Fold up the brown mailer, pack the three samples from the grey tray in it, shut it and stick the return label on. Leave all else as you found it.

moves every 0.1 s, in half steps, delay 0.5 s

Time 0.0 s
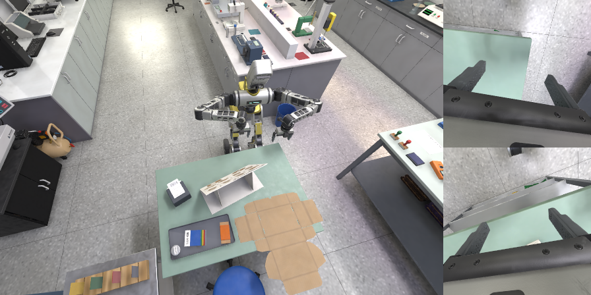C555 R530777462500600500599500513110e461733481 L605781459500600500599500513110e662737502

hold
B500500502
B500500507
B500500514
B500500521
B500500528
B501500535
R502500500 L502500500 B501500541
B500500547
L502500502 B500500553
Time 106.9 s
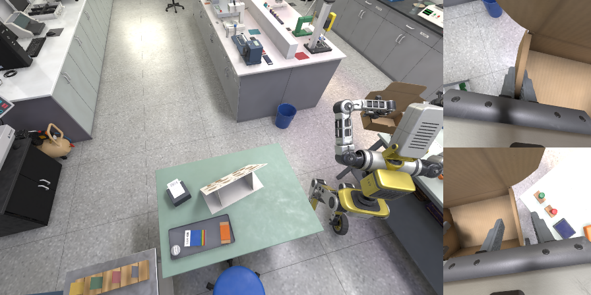C555 R810727476507592538598500481050e854708413 L752751493507588546598503480009e676699461

B541501535
B544501537
B547502539
B550502542
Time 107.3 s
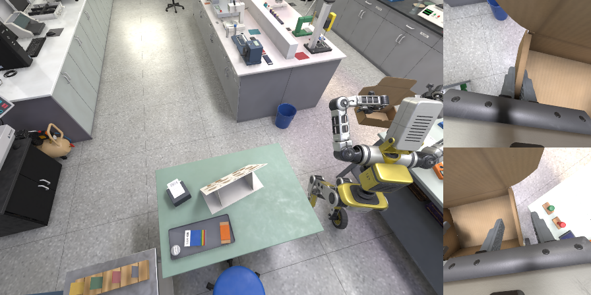C555 R805727490505592538599500487050e853708429 L746751504504588547599503486009e673699467

R498500502 B553502545
B555502547
B558503549
B561503551
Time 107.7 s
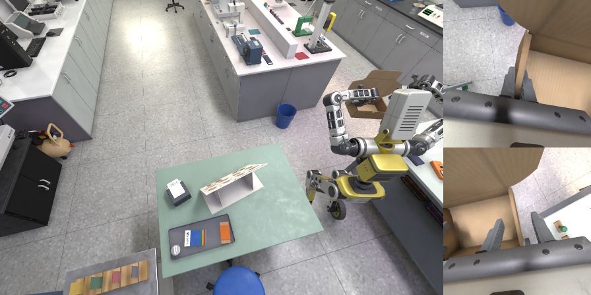C555 R794727517501592539600500498050e847708466 L733751524499588547600503497009e664699480

B563503553
B565503555
B567504557
B569504558
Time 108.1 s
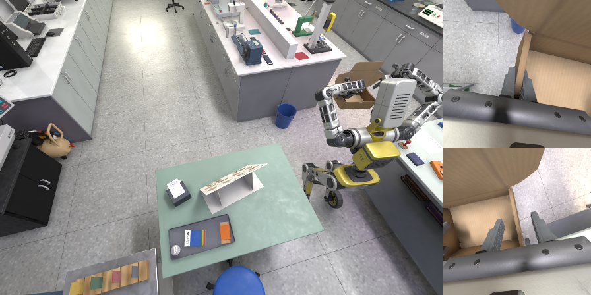C555 R779727543496592538599500510050e839708494 L718751542493588546600503509009e656699489

R498500500 L498500500 B570504559
B571504561
B573504562
B574504563
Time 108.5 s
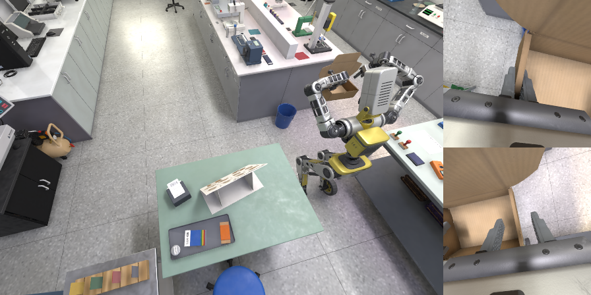C555 R755727574490592537597500526050e822708536 L695751564486588545597503525009e641699502

B575504563
B576504564
B577505565
B577505565
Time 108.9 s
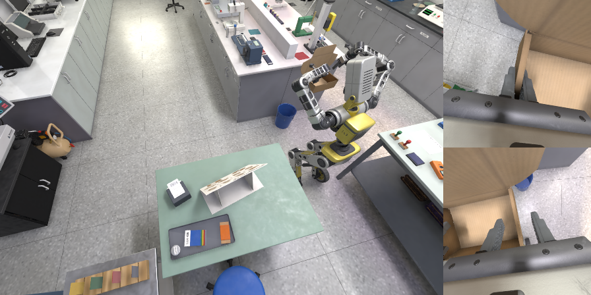C555 R722727604484592535591500542050e795708578 L665751584478588542591503541009e623699513

B577505565
B577504565
B578504566
B577505565
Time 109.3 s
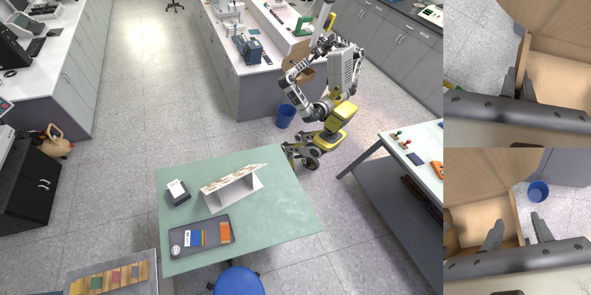C555 R681727630477592531581500559050e758708618 L629751599471588537582503558009e601699522

B576505565
B576505564
B575504563
B574504562
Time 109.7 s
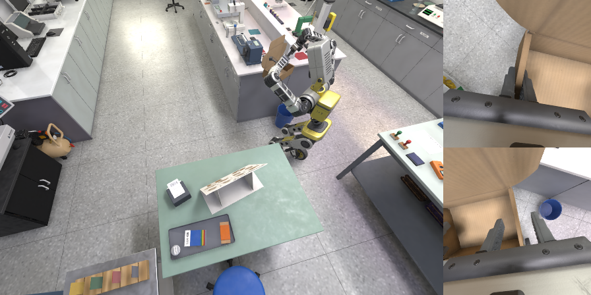C555 R635727647472592526568500573050e713708651 L590751607464588530569503573009e578699526

B572504562
B571504561
B570504559
B568503557
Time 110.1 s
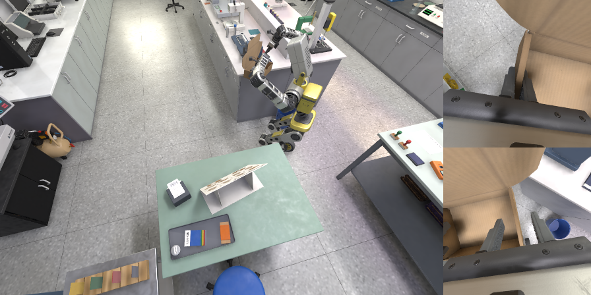C555 R587727655467592520553500585050e663708674 L551751607459588523553503585009e555699525

B566503556
B564503554
B562503552
B560503550
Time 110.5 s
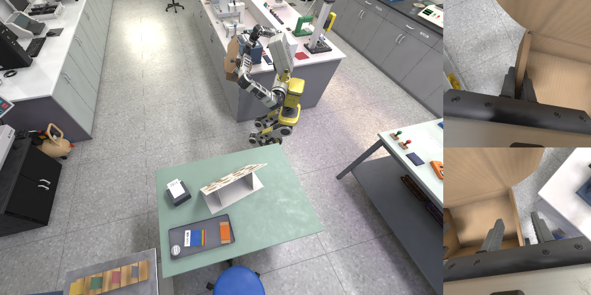C555 R541727655464592514536500593050e612708687 L514751600456588515537503593009e533699520

B557503549
B555502546
B552502544
B549502541
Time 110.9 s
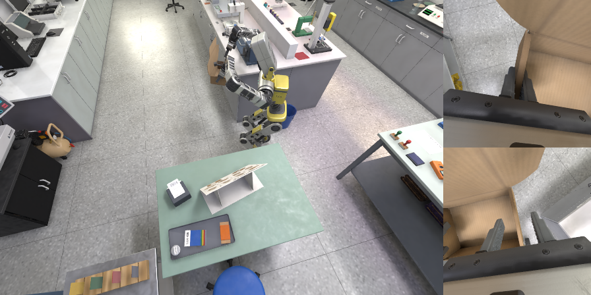C555 R499727647462592508520500598050e564708690 L482751589454588507521503598009e514699513

B546502539
B543501536
B539501534
R502500502 B536501531
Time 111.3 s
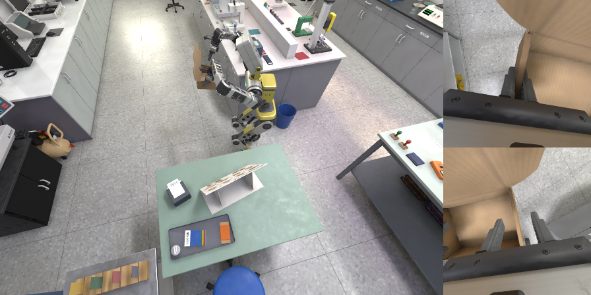C555 R465727634462592502505500600050e522708686 L456751574453588500506503600009e499699504

B533501528
L500500502 B530500525
B526500522
B522500519
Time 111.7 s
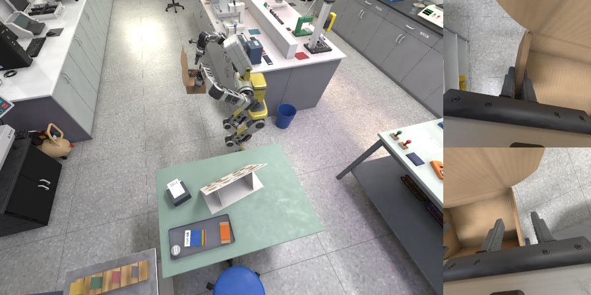C555 R438727620462592498494500600050e489708679 L437751559453588495494503600009e487699495

B519501516
B515500512
B511500509
B507500506
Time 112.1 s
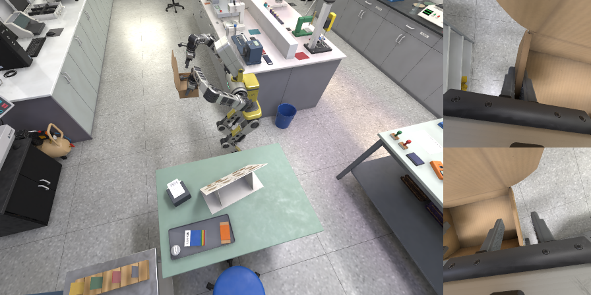C555 R421727608462592494485500599050e466708671 L424751548454588491486503599009e480699488

B504500504
B503500501
L500498502 B506500500
B511500500
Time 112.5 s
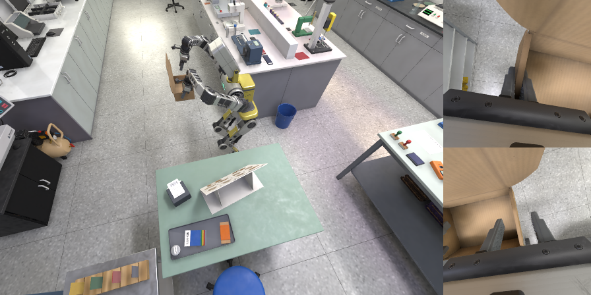C555 R411727600462592492480500598050e453708666 L417751540455588489481503598009e476699483

R498500500 B517500501
B522500502
B528500502
B533500502
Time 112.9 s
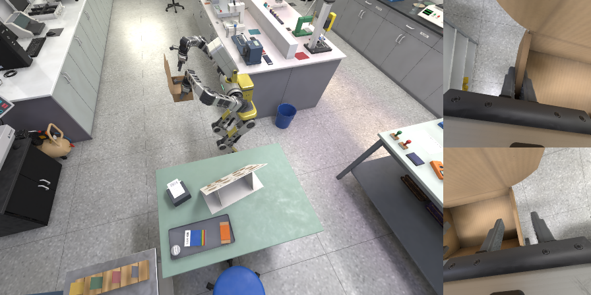C555 R408727599462592492479500598050e449708664 L415751539455588488480503598009e474699482

B538500502
B542500503
B547500503
B551500503
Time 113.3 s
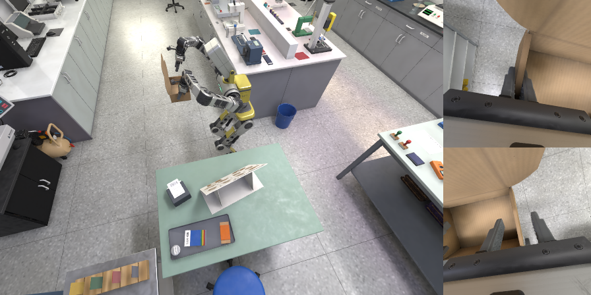C555 R401727596462592492479500598050e440708662 L408751536455588488480503598009e466699480

B555500503
B559501504
B562501504
B565500504
